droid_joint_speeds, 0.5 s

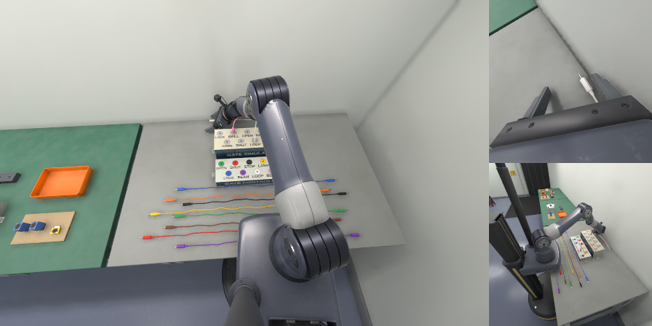R joints -18 75 55 68 44 70, 646 346 19, 15 73 -67, 98 -19 1, 83. Torso joints 531. Base. Camera 8 156 740, 50 1 -87, 3 -100 0

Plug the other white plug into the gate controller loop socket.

[0.00, 0.00, 0.00, 0.00, -0.01, -0.01, 0.60, 0.000, 0.000, 0.000, 0.000]
